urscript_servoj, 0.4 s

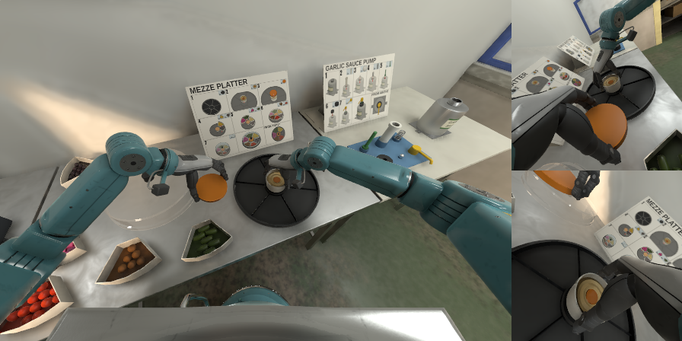R joints 62 34 -73 97 53 -52 14, 515 -77 54, 0 1 -100, 68 73 1, 80, tips 15 -3 125, 23 96 127, 6 88 125. L joints 34 41 -30 123 60 -76 11, 426 134 140, -12 -17 -98, -74 67 -3, 87, tips 15 5 124, 24 -97 126, 6 -97 126. Torso joints 298. Base. Head 0 52. Camera 147 0 566, 62 0 -78, 0 -100 0
servoj([1.0772, 0.5988, -1.2697, 1.6849, 0.9221, -0.9118, 0.2381]) # right
rq_move(42) # right
set_thumb([0.015, -0.003, 0.125]) # right
set_index([0.023, 0.096, 0.127]) # right
set_middle([0.006, 0.088, 0.125]) # right
servoj([0.5982, 0.7173, -0.5321, 2.1532, 1.0462, -1.3342, 0.1998]) # left
rq_move(25) # left
set_thumb([0.015, 0.005, 0.124]) # left
set_index([0.024, -0.097, 0.126]) # left
set_middle([0.006, -0.097, 0.126]) # left
set_torso([0.298])
set_base([0.000, 0.000, 0.0000])
set_head([-0.0002, 0.9007])

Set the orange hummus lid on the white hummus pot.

servoj([1.0556, 0.5882, -1.2764, 1.6553, 0.9062, -0.8827, 0.2262]) # right
rq_move(81) # right
set_thumb([0.015, 0.009, 0.127]) # right
set_index([0.023, 0.095, 0.127]) # right
set_middle([0.006, 0.080, 0.124]) # right
rq_move(64) # left
set_thumb([0.015, -0.010, 0.126]) # left
set_index([0.023, -0.089, 0.127]) # left
set_middle([0.006, -0.090, 0.126]) # left
set_head([0.0012, 0.9015])
